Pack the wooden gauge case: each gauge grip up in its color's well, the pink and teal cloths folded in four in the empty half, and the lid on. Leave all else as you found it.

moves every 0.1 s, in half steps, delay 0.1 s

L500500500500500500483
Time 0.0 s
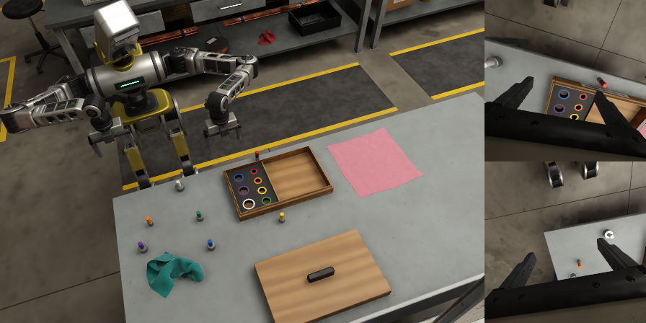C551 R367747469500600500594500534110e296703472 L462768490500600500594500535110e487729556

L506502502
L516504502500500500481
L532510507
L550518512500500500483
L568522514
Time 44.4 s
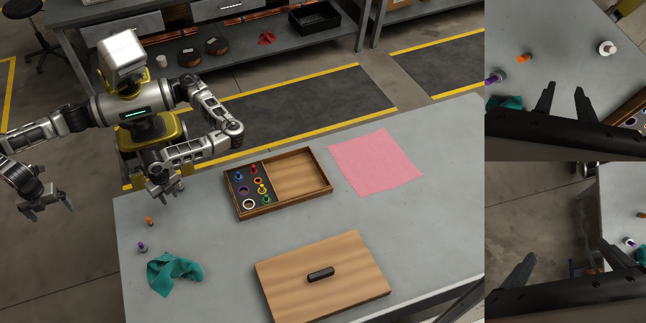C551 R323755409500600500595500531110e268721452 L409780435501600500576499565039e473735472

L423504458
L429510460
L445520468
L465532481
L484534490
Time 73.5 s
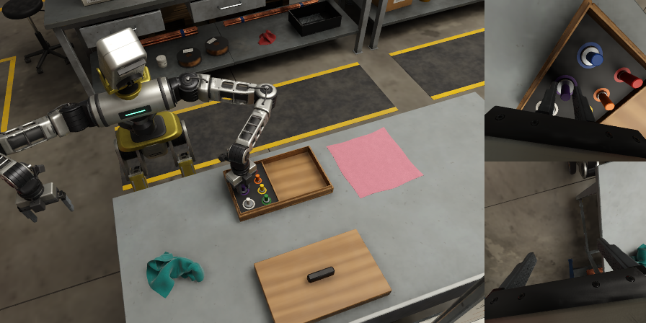C551 R323755409500600500595500531110e268720452 L479796455501600500576499564028e504739522

L500462500
L496446498e502478498
L492434494
L477440479498504500500
L451462458496510500500
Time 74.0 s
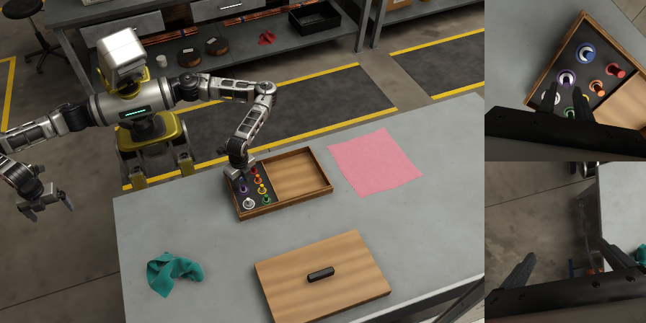C551 R323755409500600500595500531110e268720452 L478784454501600500576500564028e504735521

L434484444496514498500
L430496438496514496500
L428502436496514498500
L428504436494514498500
L428502438494512498506
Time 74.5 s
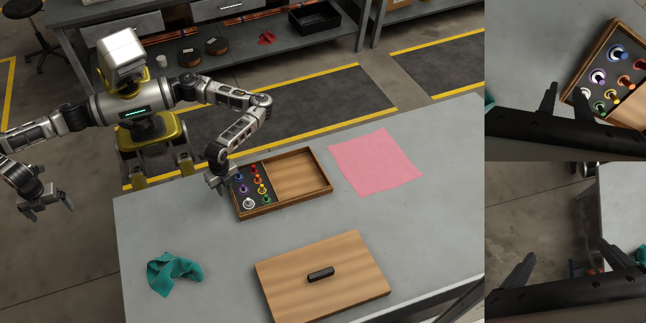C551 R323755409500600500595500531110e268720452 L461779440502600496584500555028e498735502

L426502438494512498500
L428502438494514498500
L428502438496514498500
L428502436494514498500
L426502436494514498500
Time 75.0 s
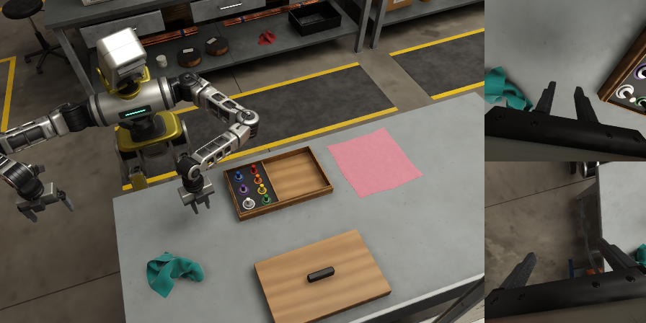C551 R323755409500600500595500531110e268720452 L441780422504600492590500544034e484736482

L428502438494514498500
L428502438494514498500
L428504438494514498500
L428506436494516498500
L434518438494514498500
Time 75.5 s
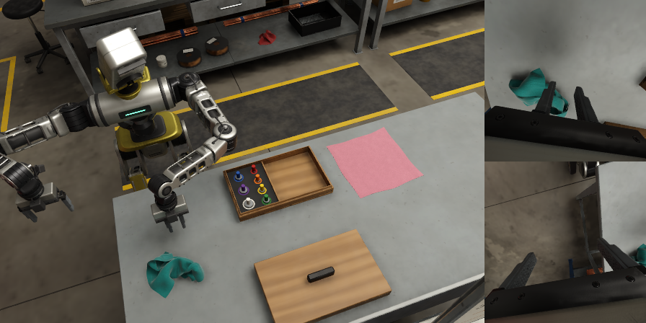C551 R323755409500600500595500531110e268720452 L420781405504599486595500531034e464734467

L446540442494510498500
L465560453496506500500
L487572468
L501570480
L506560486
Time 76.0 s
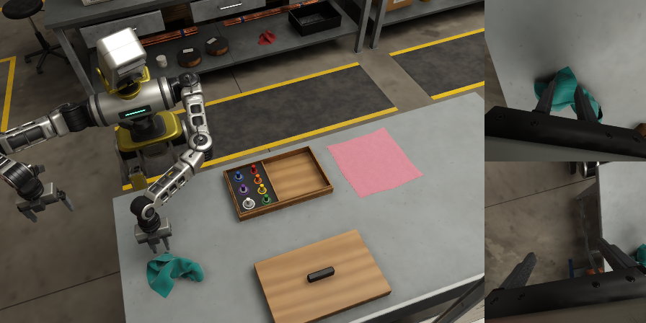C551 R323755409500600500595500531110e268720452 L408793391504598483597500523034e445738460

L504542490
L502528494
L502514498
L502506500
hold
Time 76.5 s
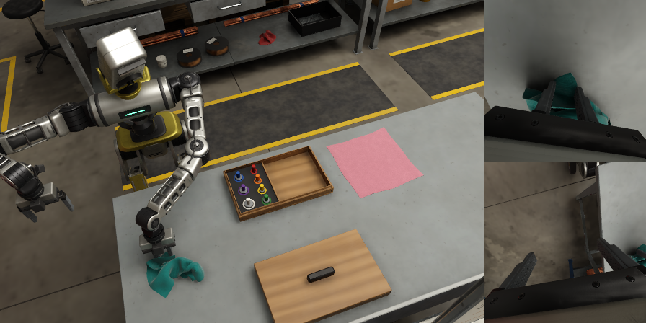C551 R323755409500600500595500531110e268720452 L409803389504598483597500523034e442743461

hold
hold
hold
L500502500
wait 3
L500502500
L500504500
L500504500
L500504500
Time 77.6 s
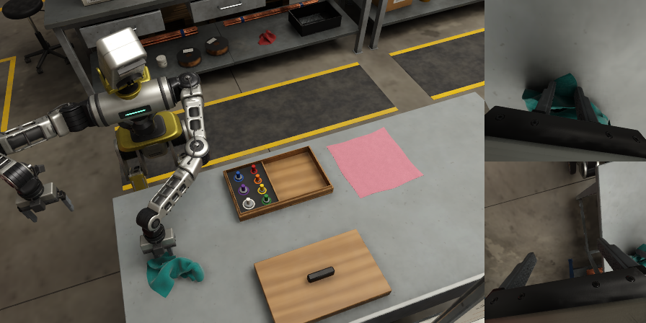C551 R323755409500600500595500531110e268720452 L409804389504598483597500524034e442744461

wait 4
L500504500500500500494
hold
hold
hold
L502504500500500500495
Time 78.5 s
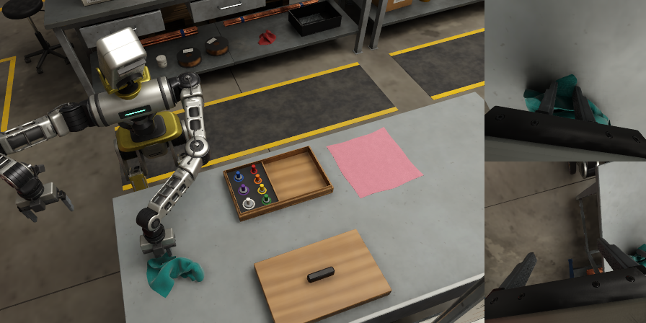C551 R323755409500600500595500531110e268720452 L409804389504598482597500524028e442744461

hold
hold
L500506500
L500506500502500498495
hold
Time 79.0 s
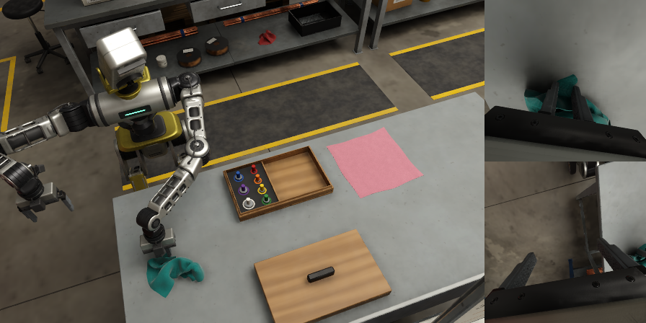C551 R323755410500600500595500531110e268720452 L409804389504598482597500523020e442744461

L502506500500500500500
hold
L502504500500500500494
L502506500
hold
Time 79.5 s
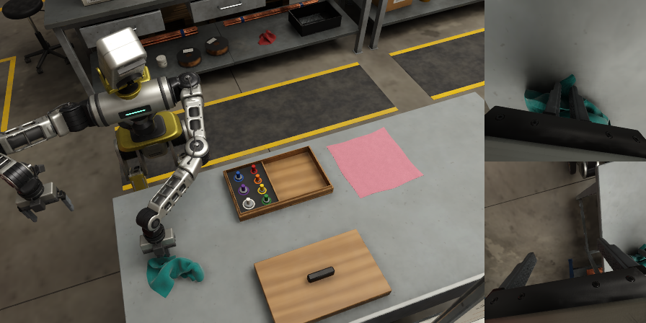C551 R323755410500600500595500531110e268720452 L409804389504598483597500523015e442744461

hold
L502506500500500500494
hold
L500506500
hold
L500506500502500500497
hold
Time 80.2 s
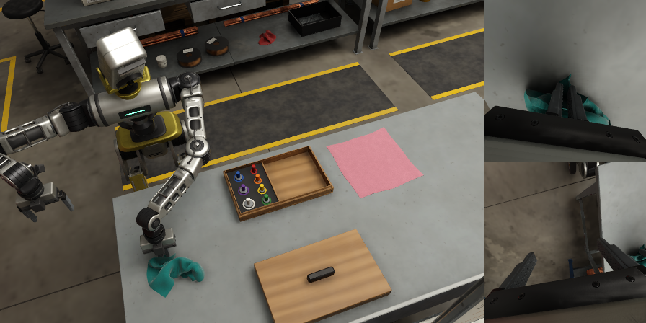C551 R323755410500600500595500531110e268720452 L409804389504598482597500523010e442744461

hold
hold
L500506500500500498495
hold
L500506500500500500500
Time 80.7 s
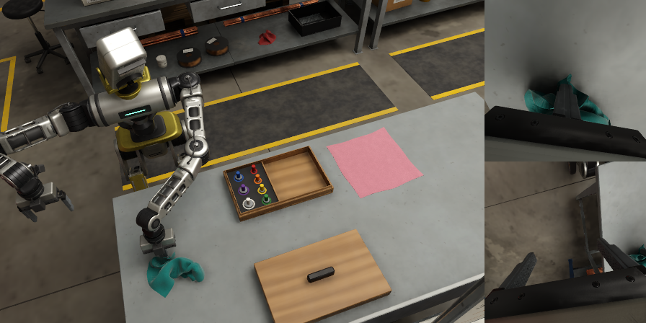C551 R323755410500600500595500531110e268720452 L409804389504598483597500523000e441743461

hold
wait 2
L500498502
L500494504
L500486504
L500474506
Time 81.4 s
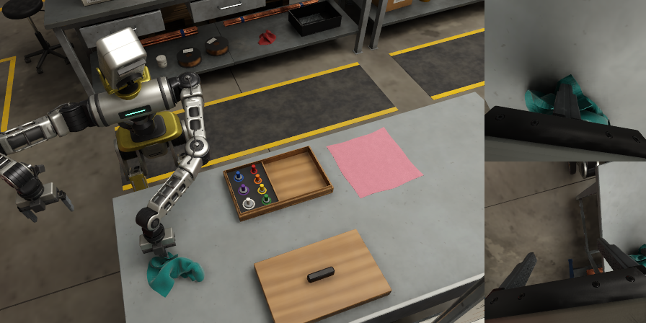C551 R323755409500600500595500531110e268720452 L409803389504598483597500523000e442743461

L500464510
L502460512
L502468508
L500486504
hold
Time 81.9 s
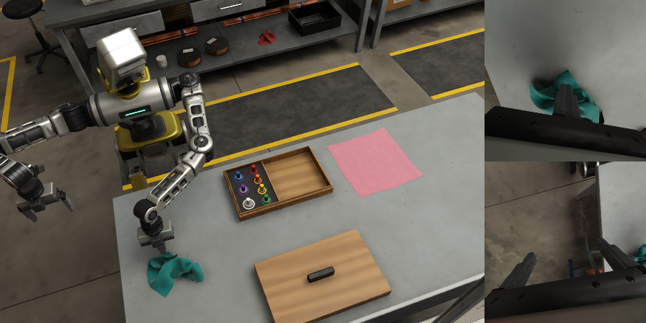C551 R323755409500600500595500531110e268720452 L409795391504598483597500523000e447739461

hold
L502498500500492502500
L502496500500484502510
L504494498500478504507
L506494498500470504511
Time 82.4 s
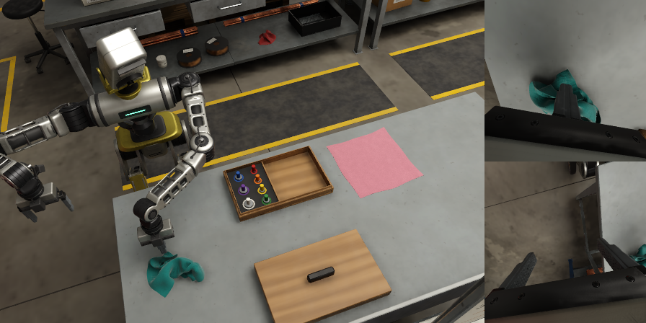C551 R323755409500600500595500531110e268720452 L409794392505598483596501529000e447739461

L508494500500466504500
L506494500500466504508
L506494498500468506500
L506494498500468506507
L508494498500466504500
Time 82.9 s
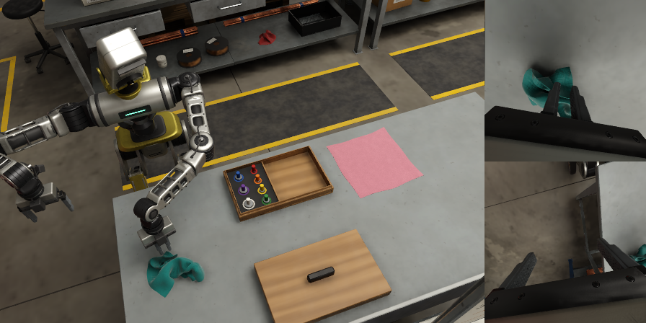C551 R323755409500600500595500531110e268720452 L411792391505599485582505556019e447738461

L506496498500466504504
L506496500500468506500
L506496500500468506500
L506496500500466504500
L506498498500466504500
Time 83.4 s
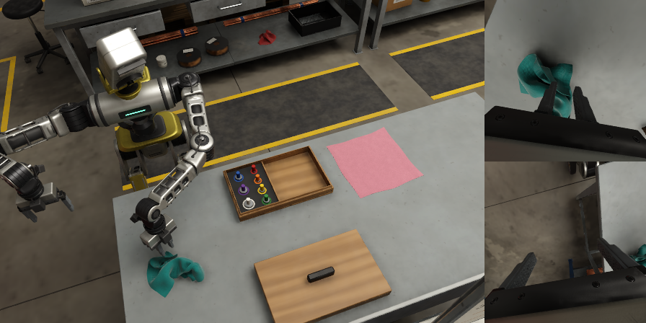C551 R323755409500600500595500531110e268720452 L413791391505599486560508580030e447738461

L506498498500468504500
L506498500500468506500
L506498500500468506500
L506498498500466504500
L506500498500466504500
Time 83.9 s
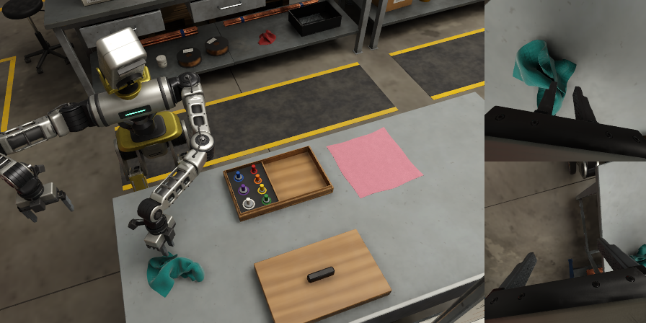C551 R323755409500600500595500531110e268720452 L414790391504599488531510594030e447738461

L506500498500468506500
L506500500500468506500
L506500500500468504500
L506500498500466504500
L506502498500466504500
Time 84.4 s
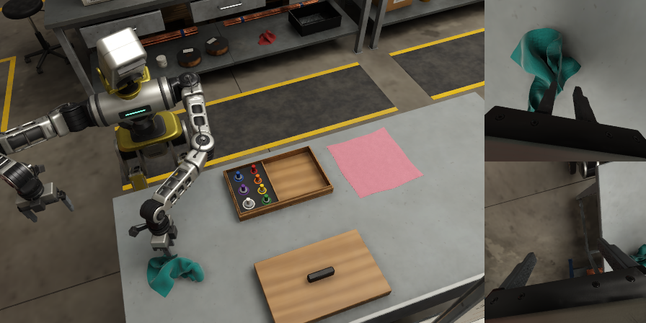C551 R323755409500600500595500531110e268720452 L416790391503599489500511599030e447738461

L506502500500468506500
L506502500500468506500
L504502498500474504500
L504502498500482502500
hold
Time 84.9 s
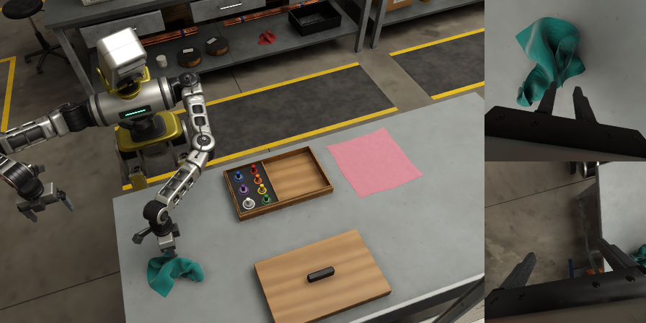C551 R323755409500600500595500531110e268720452 L418791390502599490470510595030e447739461

L502500500500498500500
hold
hold
L500504500500500500500
L500508500
L500516500
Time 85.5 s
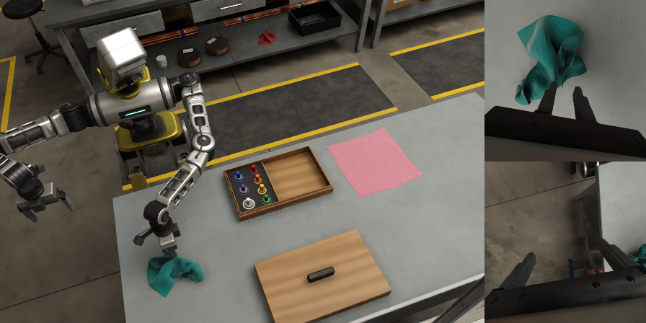C551 R323755409500600500595500531110e268720452 L418791390502599490466510593030e447739461

L502522498
L502526496
L502530496
L502528498
L502524498
